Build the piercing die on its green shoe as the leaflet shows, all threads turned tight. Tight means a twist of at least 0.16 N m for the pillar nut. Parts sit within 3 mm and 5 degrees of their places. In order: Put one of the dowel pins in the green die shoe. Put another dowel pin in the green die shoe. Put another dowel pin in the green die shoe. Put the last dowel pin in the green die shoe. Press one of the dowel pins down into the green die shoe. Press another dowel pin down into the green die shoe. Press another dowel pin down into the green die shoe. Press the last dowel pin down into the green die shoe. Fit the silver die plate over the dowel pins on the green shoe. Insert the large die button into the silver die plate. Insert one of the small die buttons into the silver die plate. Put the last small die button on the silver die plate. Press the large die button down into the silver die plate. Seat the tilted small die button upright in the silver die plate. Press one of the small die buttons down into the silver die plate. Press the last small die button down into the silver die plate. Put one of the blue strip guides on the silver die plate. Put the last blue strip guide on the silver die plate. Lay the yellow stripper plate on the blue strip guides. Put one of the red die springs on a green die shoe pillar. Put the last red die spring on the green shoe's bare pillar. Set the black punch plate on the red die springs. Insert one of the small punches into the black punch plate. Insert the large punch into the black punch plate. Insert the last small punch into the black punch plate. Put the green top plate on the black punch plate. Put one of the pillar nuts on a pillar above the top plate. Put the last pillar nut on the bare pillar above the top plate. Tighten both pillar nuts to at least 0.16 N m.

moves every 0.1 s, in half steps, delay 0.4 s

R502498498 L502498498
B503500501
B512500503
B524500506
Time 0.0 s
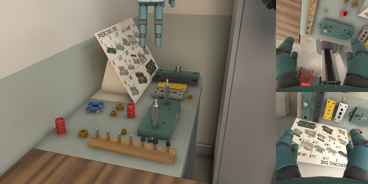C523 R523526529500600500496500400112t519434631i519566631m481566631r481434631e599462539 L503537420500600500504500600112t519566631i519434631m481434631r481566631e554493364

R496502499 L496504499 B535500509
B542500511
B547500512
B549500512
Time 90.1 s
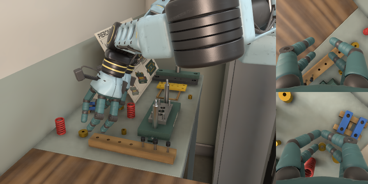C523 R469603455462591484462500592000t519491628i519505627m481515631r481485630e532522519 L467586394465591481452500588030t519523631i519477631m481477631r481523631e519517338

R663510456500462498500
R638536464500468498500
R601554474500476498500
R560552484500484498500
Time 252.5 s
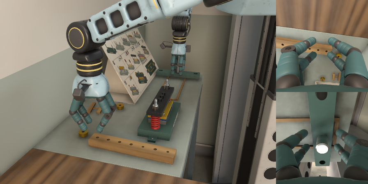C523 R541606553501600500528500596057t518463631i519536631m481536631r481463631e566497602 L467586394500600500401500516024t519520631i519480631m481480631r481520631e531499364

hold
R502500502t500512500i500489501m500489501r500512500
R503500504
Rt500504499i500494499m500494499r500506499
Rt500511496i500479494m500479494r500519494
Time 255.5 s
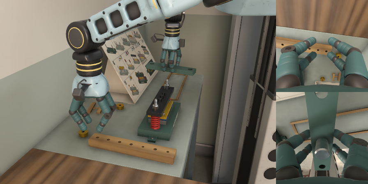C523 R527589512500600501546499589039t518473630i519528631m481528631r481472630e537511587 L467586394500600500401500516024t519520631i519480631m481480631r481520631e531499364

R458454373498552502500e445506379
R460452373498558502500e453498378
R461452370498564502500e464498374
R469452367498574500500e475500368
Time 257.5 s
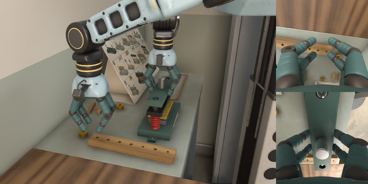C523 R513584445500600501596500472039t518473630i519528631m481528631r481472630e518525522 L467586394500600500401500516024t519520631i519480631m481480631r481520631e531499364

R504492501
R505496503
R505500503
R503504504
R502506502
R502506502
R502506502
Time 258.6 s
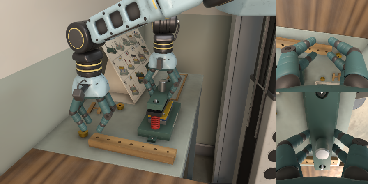C523 R513587446500600501596500472039t518473630i519528631m481528631r481472630e519526522 L467586394500600500401500516024t519520631i519480631m481480631r481520631e531499364

hold
hold
R504498501t500514496i500476492m500476492r500524492 L489506530500474500500
Rt500501500i500499500m500499500r500499500 L473516561500444500500
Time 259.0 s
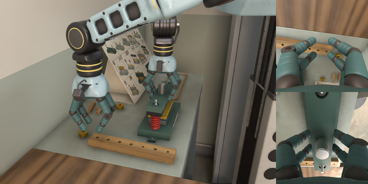C523 R513589446500600500596500472039t518473630i519528631m481528631r481472630e519527521 L467586394500600500401500516024t519520631i519480631m481480631r481520631e531499364

Rt500498500i500502500m500502500r500498500 L454530594500412500500
R500492502t500497500i500504500m500504500r500497500 L445540614500392500500
R500468502t500495500i500507500m500507500r500495500 L442550620500384500500
R503438508t500494500r500494500 L445554616500388502500
R509418529t500496501r500496500 L460558591500408502500
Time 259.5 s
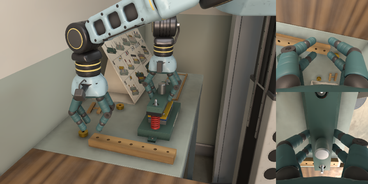C523 R514590446500600500596500472041t518471630i519528631m481528631r481471631e519527522 L465587397500600500400500504024t519520631i519480631m481480631r481520631e528500367

R513416559 L475554563500432502500
R518446600 L489540532498460502500
R525480632
R528512652
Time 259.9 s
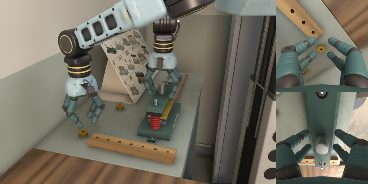C523 R513585446500600500596500472052t518466630i519534631m481534631r481466631e518525522 L455595415501600500417501445024t519520631i519480631m481480631r481520631e517508383

R529526659 L502498502500500502500
R529532659
R531534657
R530536651
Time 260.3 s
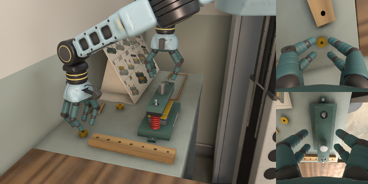C523 R516575458500600500596500472056t518464631i519536631m481536631r481464631e516523535 L452603423501600500437500422024t519520631i519480631m481480631r481520631e514513394

R528536639
R524530616
R520524590
R513514555
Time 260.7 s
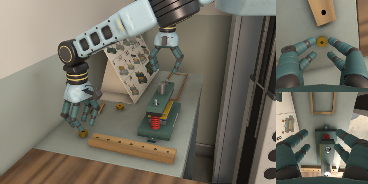C523 R520579484500600499596500472056t518464631i519536631m481536631r481464631e522523561 L452603423500600500437500422024t519520631i519480631m481480631r481520631e514513394

hold
R503502508
R502500502500500500500
hold
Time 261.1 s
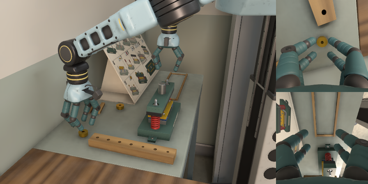C523 R524585505500600500596500472056t518464631i519536631m481536631r481464631e533519579 L452603424500600500437500422024t519520631i519480631m481480631r481520631e514513394

hold
hold
L502514500
L502532500
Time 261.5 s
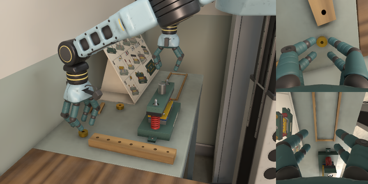C523 R524586508500600500596500472056t518464631i519536631m481536631r481464631e536518582 L452603423500600500437500422024t519520631i519480631m481480631r481520631e514513394

L502544502
L502544502
L502528502
hold
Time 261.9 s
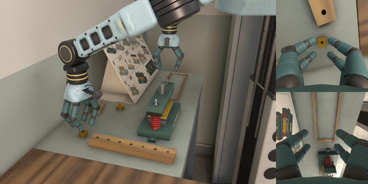C523 R524586508500600500596500472056t518464631i519536631m481536631r481464631e536518582 L452603423500600500437500422024t519520631i519480631m481480631r481520631e514513394

hold
hold
Lt500494500i500505500m500504500r500495500
hold
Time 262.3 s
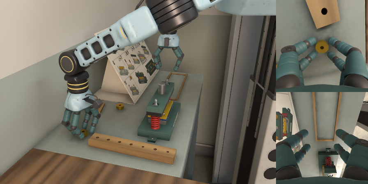C523 R524586508500600500596500472056t518464631i519536631m481536631r481464631e536518582 L452610424500600500437500422024t519520631i519480631m481480631r481520631e514517399

Lt500494500m500504500r500495500
Lt500494500i500505500m500504500r500495500
Lt500494500i500505500m500504500r500495500
Lt500494500i500505500m500504500r500495500
